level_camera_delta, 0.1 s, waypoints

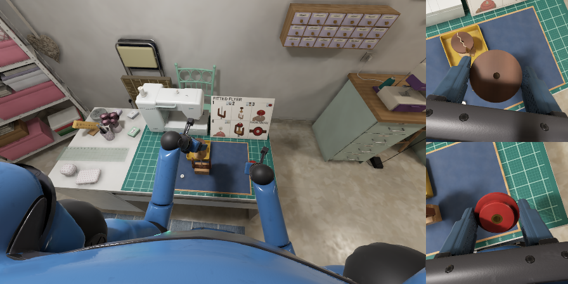R 193 708 335, 10 84 53, 98 0 -19, 57. L -71 644 428, 33 80 50, 83 0 -55, 69. Base. Camera 977, 0 83 56, 100 0 0

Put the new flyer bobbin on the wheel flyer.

R499500500499500501490 L500515500500501500490 B500500500
